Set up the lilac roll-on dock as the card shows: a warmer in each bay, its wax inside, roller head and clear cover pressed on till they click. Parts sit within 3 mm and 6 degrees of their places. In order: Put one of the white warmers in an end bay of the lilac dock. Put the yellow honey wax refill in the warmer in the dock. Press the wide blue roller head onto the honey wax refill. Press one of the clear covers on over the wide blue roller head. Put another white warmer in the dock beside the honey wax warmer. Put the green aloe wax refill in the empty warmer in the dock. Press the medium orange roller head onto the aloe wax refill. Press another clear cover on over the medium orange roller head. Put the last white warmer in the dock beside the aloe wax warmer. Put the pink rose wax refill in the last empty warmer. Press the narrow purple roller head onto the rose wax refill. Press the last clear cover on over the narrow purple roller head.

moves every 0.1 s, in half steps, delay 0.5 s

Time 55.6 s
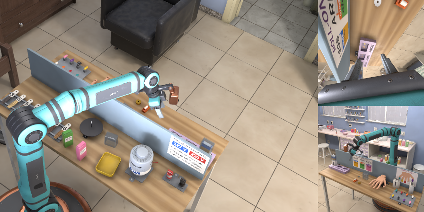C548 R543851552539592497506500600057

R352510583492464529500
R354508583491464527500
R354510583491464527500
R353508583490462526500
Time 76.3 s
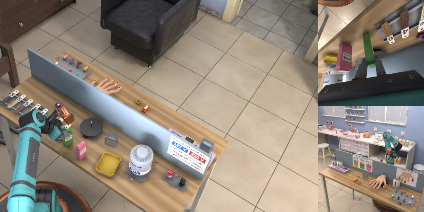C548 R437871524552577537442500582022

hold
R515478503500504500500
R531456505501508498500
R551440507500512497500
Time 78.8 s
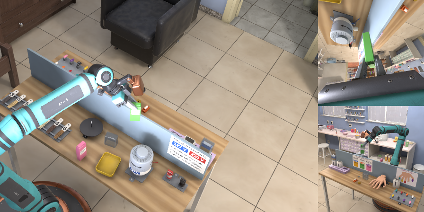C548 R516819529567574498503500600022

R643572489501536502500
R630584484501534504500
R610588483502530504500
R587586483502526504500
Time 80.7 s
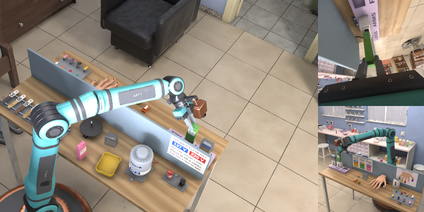C548 R582845526554577465555500584022

R497514499
R497514499
R497516499
R497522499
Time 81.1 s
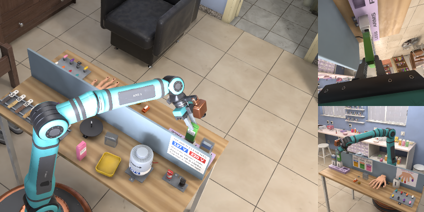C548 R582846526554577465555500584022

R497532499
R497550499
R497566499
R497568499
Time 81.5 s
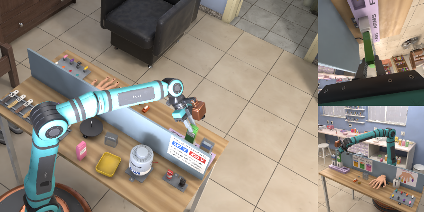C548 R582849526554576465555499584022

R497562499
R497546499
R497532499
R497516499
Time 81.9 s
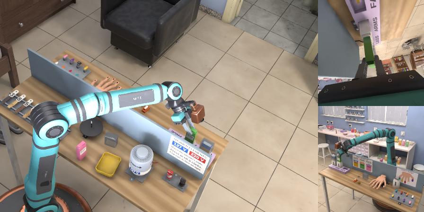C548 R582855526555576465555499584022

hold
hold
hold
R497496499500500500514
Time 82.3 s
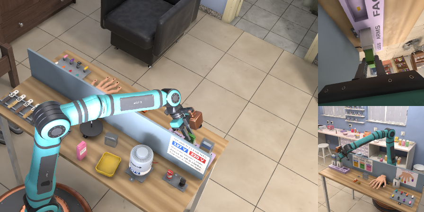C548 R582866526554576465555499584022

hold
hold
R497498499
hold
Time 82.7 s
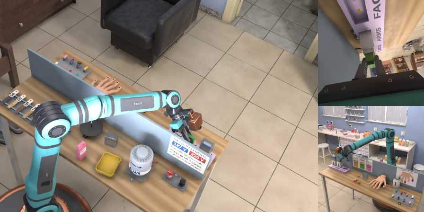C548 R582868526554576465555499584022

hold
R492478503
R487456506
R480436510500498500500
R477432515501496502500
R471446526502488503500
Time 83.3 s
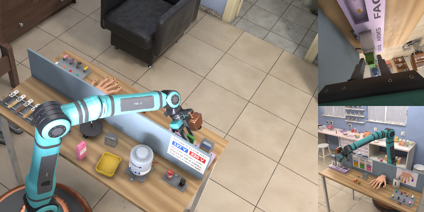C548 R582868526554576465555500584036

R464464540503478505507
R450488559505462509500
R437506575504450511500
R425524591505438515500
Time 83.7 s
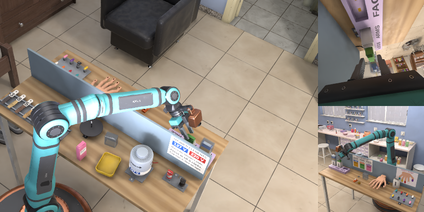C548 R580861527554576465554500584036

R416532602504430520500
R412536607505426522500
R410538608502424522500
R409540607500424520500
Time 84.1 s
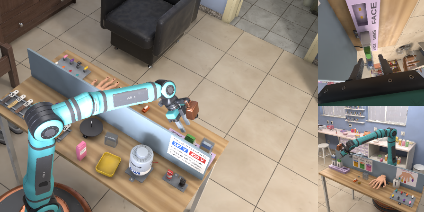C548 R574856534556579475542500591043

R408542605498424520500
R406544603495424522500
R406544601493424521500
R410544597491426518500
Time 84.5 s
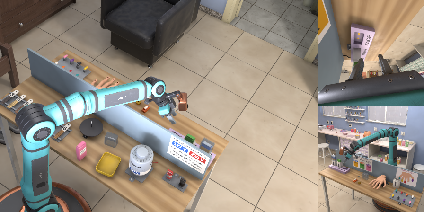C548 R561861551552585497504501600043

R415546592492430516500
R427548579491438514500
R440548567493450512500
R461548548495464509500
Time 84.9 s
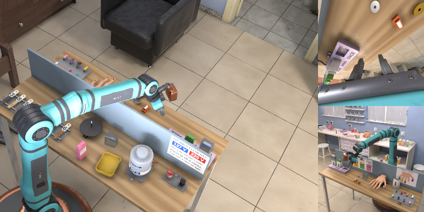C548 R546868568539591515461501592043

R477546532497480506500
R490530513
R495514504500496500500
hold
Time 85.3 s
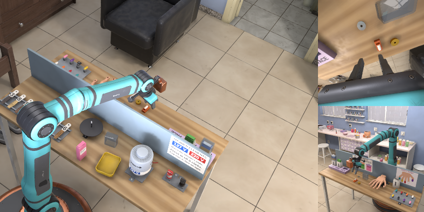C548 R533876583524595522429501570043

hold
hold
hold
hold
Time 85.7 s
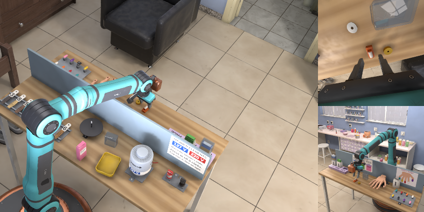C548 R529883589518596523421500561043

R499500498
hold
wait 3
R501512502
R504526505
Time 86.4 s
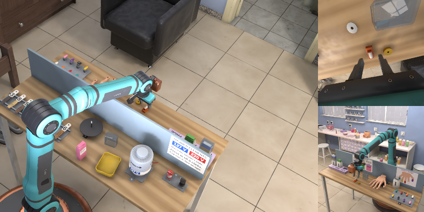C548 R529884589518596523420500560043

R505540506
R505544506
R504536505
R502526503
hold
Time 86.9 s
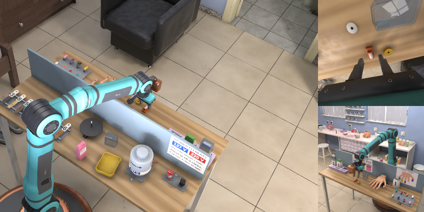C548 R529885589518596523420500560043

hold
hold
R497498500500500500487
hold
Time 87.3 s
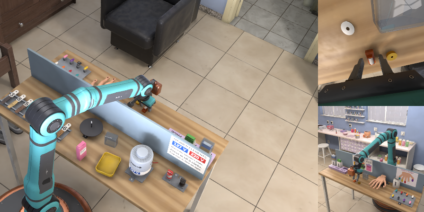C548 R530892590518596523420500560043

hold
R499498498
R499498498500500500482
hold
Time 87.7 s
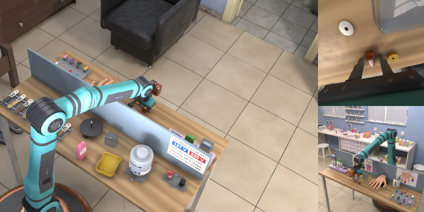C548 R530893590518596523420500560043

hold
hold
hold
R499492498
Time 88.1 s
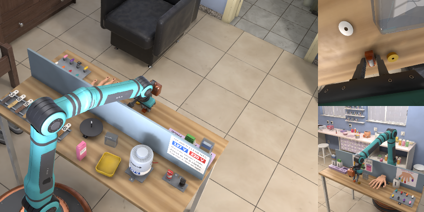C548 R530893590518596523420500560022

R499484498
R499470498
R497460500
R497456500
R498458501
R499470498
hold
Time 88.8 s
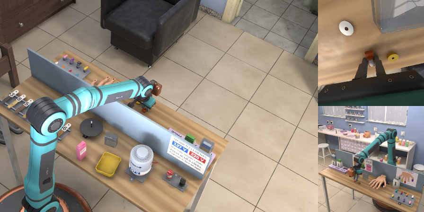C548 R530893590518596523420500560021

R499494498
hold
hold
R507478490500508500500
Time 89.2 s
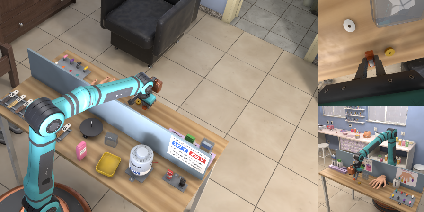C548 R530887590518596523420500560021

R519458476500516500500
R541440448502534499500
R562436424502550499500
R580436400500566500500
R592436386500574500500
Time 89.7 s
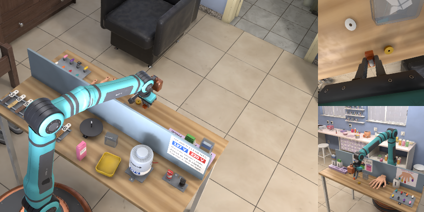C548 R530885590518596523420500560021

R598436379498580499500
R602438375498582499500
R601438375498582499500
R601440374498582499500
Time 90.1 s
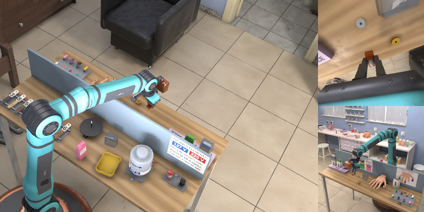C548 R538876581522596520434499575021

R597442375498582500500
R593444376498580500500
R585452387498574498500
R576462400498566498500
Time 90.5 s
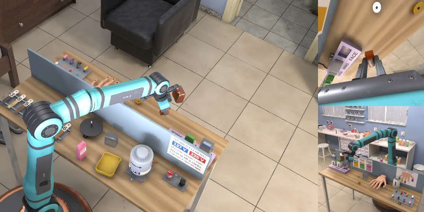C548 R554866562528596508474499597021

R562480420498554499500
R547496436498542501500
R531518457498528501500
R517530473497516499500
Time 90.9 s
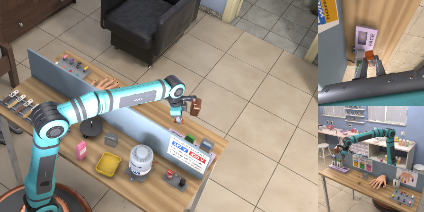C548 R570856541528596495520499598021

R507526489499508498500
hold
R497502499
hold
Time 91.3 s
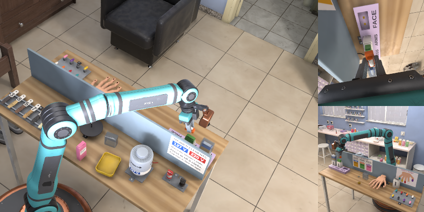C548 R581854528525596486549500587021

hold
R497504499
R497512499
R497516499
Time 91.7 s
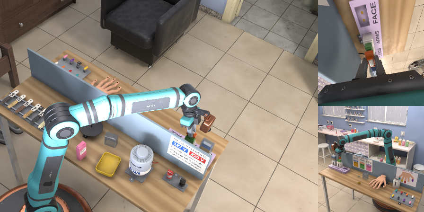C548 R583858526525596484554500584021

R497514499
R497508499
R497508499
R499512498
R499520498
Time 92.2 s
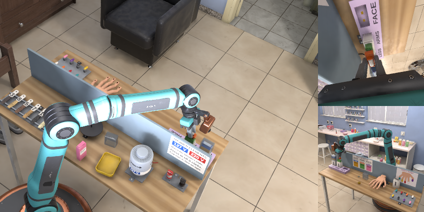C548 R583859526525596484554500584021

R501526497
R499532498
R502532499
hold
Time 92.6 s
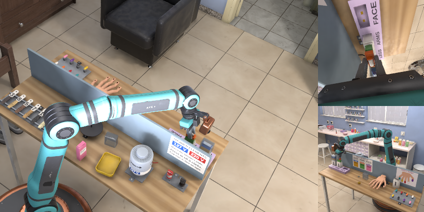C548 R583861526525596485554500584021

R502528499
hold
R499516498
R497506499
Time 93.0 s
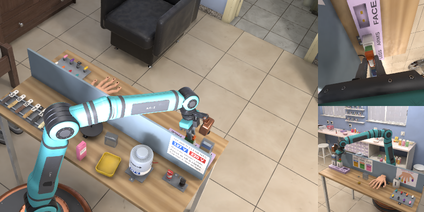C548 R583862525526595485554499584022

R497498499
R496492500
R496490500
hold
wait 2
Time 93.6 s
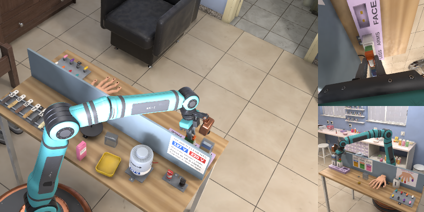C548 R583862526526595484554499584021

hold
hold
hold
R497494499
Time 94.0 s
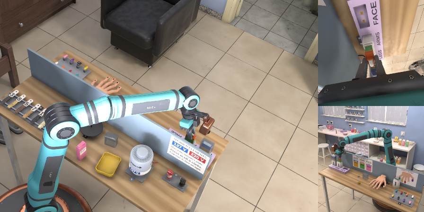C548 R583862526525596484554500584021

hold
hold
hold
R497500499
R497504499500502500515
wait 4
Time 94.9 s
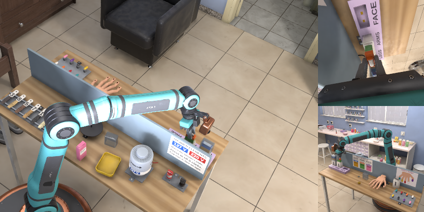C548 R583861526525596484554500584021

hold
R494476502
R491452501
R483428504500498500500
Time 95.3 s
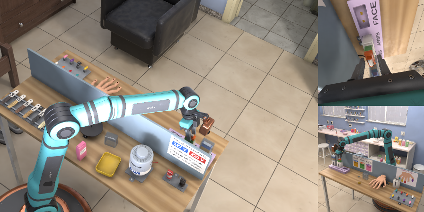C548 R583862526525596484554500584036

R472418504499498498500
R445416507497496495500
R416416506495494492522
R384422500493492488500
R365434494492490486500
R351452489491490485500
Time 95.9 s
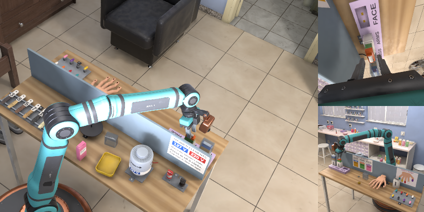C548 R582857526525596484554500584036

R346468486491490484500
R343484482491490484500
R344496480493490483500
R344510482493490483500
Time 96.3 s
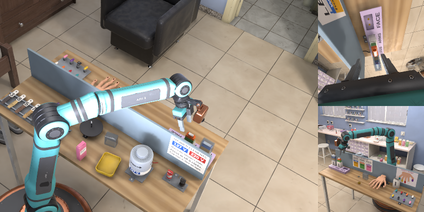C548 R570843527529594483551500586058

R345524486492492484500
R350542498493492486500
R357558506493490486500
R364572516493490485500
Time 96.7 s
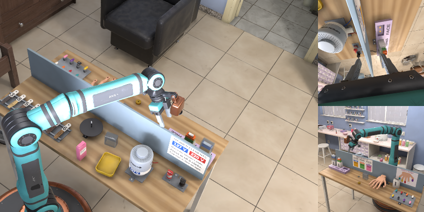C548 R545837525539590480546500589058

R373584524493490484500
R384590529494492485500
R395594534494492485500
R415590531496492489500
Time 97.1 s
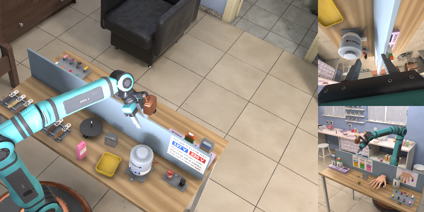C548 R520840523549585478542500591058

R433584527496494491500
R462572518498496494500
R482560509
R497538503
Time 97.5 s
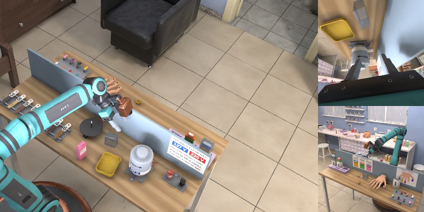C548 R498853526558578477536500593058

hold
hold
hold
hold
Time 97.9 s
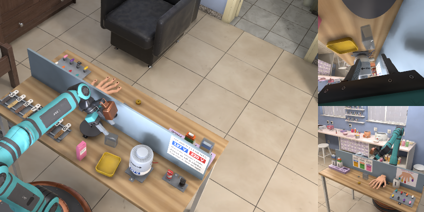C548 R486868531564573478533500594058

hold
R499498498
hold
R501500497
hold
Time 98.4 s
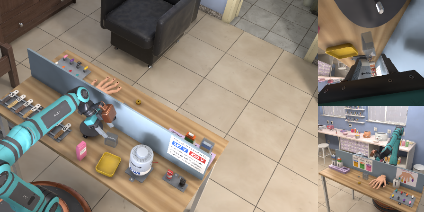C548 R485873532564573478533500594058

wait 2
R506512494
R514528491
R521544488
R522548490
R518538492
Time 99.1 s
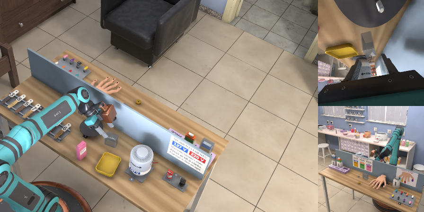C548 R486873531564573478533500594058

R513526494
R505514496
hold
hold
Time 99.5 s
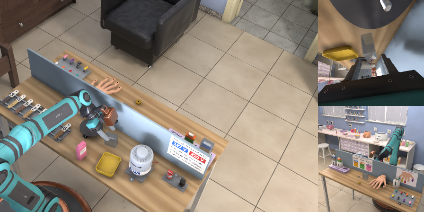C548 R488878530564573478533500594058

R499498498502500499486
hold
hold
hold
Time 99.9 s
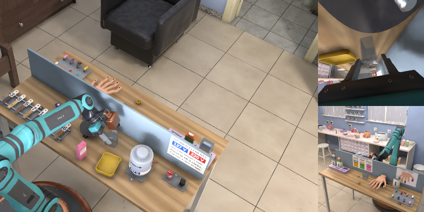C548 R490883529564573478533500594058

R499498498500500500485
hold
hold
hold
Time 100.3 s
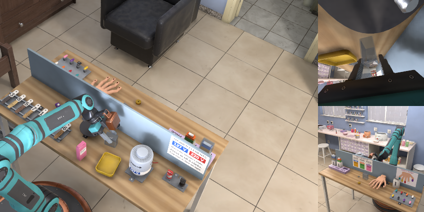C548 R490883529564573478533500594044

hold
R499492498
R499486498
R499472498
R497460499
R497454499
R497458499
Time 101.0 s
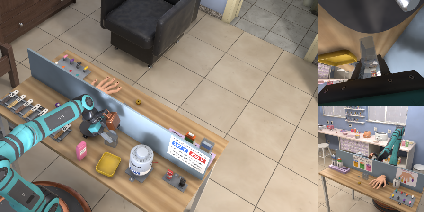C548 R490883529564573478533500595036

R499472498
hold
hold
hold
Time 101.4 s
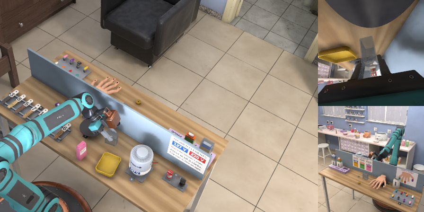C548 R490879529564573478533500595036

R509472495499502498500
R521444488499504498500
R545412478499508498500
R565396468499510498500
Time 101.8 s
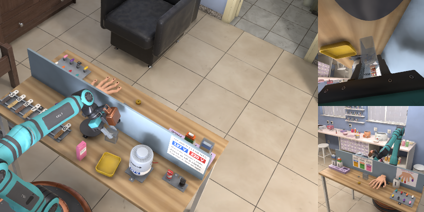C548 R490874529564573478533500595036

R584386463499512496500
R594382462499514496500
R603382461498514494500
R608386463498514496500
R614392466498514496500
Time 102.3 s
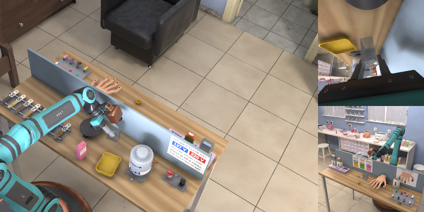C548 R493867528564573477534500594036

R621400471499514498500
R631414479499512498500
R639430490500510500500
R647452501500508500500
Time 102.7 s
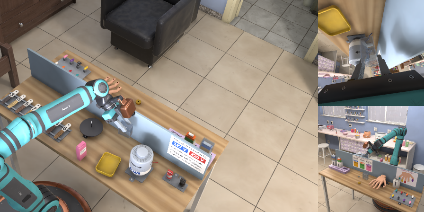C548 R508849522563573472541500591036

R652474513501508502500
R654498521
R653516525500504500500
R643534527500502500500
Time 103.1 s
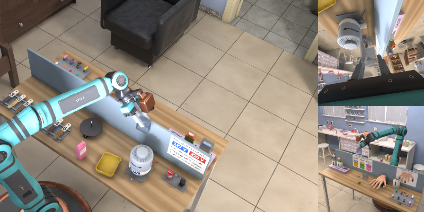C548 R528832517561572467548500588036

R632544527
R609554524
R583558519
R551556513
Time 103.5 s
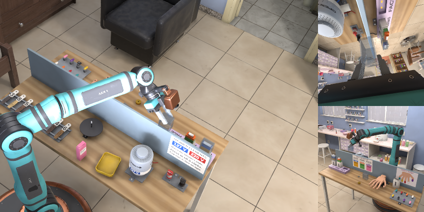C548 R553826519558573465552500585036

R528548506
R511532503
hold
hold
